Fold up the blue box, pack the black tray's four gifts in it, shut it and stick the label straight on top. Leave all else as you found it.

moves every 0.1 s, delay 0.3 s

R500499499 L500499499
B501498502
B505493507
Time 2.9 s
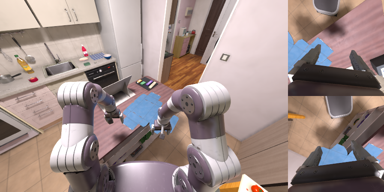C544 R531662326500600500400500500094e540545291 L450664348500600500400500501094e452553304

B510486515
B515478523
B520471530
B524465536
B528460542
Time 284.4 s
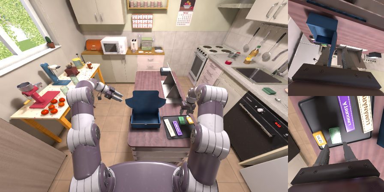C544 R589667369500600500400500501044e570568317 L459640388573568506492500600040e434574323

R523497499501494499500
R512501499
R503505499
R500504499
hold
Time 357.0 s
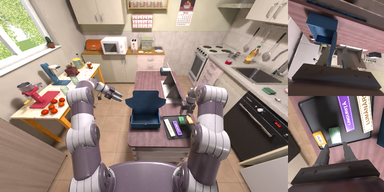C544 R588667369500600500400500503044e569568316 L459640388573568506492500600040e434575323

R517498499500496500500
R526496499501494500500
R532495499501492500500
R530496499501493499500
R523498499501495499500
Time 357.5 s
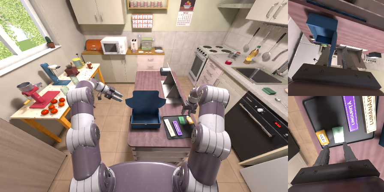C544 R593667369500600500400500499044e571568316 L459640388573568506492500600040e434575323

R512502499
R503505499
R500504499
hold
hold
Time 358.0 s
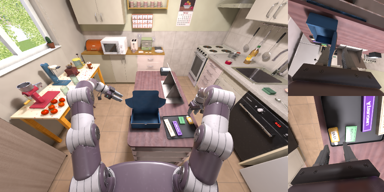C544 R604667369500600501401500489044e578571316 L459640388573568506492500600040e434575323

hold
R491498499500501500500
R482496499500504500500
R473495498499506500500
R469495498499507501500
R471495499499507501500
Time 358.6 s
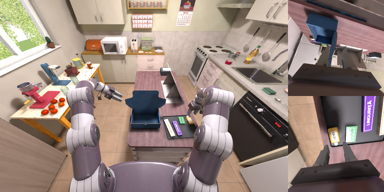C544 R603668369501600501400501490044e577571316 L459640388573568506492500600040e434575323

R477497499499506501500
R487501499
R496505498
R500505498
hold
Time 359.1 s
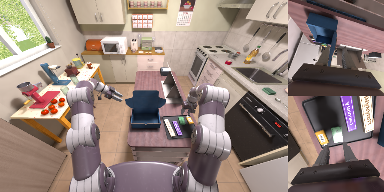C544 R589666369500600500400500502044e570567316 L459640388573568506492500600040e434575323

hold
hold
R508498499501498500500
R517497499501496499500
R526496499501494499500
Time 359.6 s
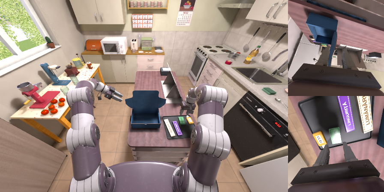C544 R588668369500600500400500503044e569568316 L459640388573568506492500600040e434575323

R531495499501493500500
R529495499501493500500
R522497499501494499500
R512501499
R504505499
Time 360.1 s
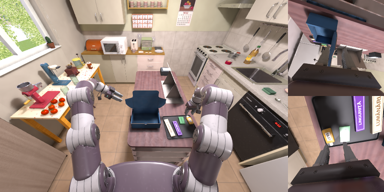C544 R600666369500600501400500493044e574569315 L459640388573568506492500600040e434575323

hold
R499501499
hold
hold
R492498499500502500500
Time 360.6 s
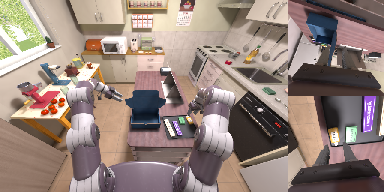C544 R604667368501600502401501489044e578571315 L459640388573568506492500600040e434575323

R483497499499504500500
R473496499499506500500
R468495499499507501500
R471495499499507501500
R477497499500506501500
R487502500
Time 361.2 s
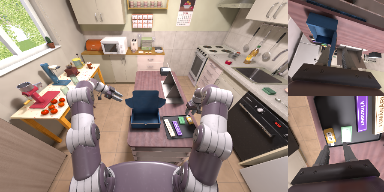C544 R597667369501600501400501495044e574569316 L459640388573568506492500600040e434575323

R496505499
R500504499
hold
hold
hold
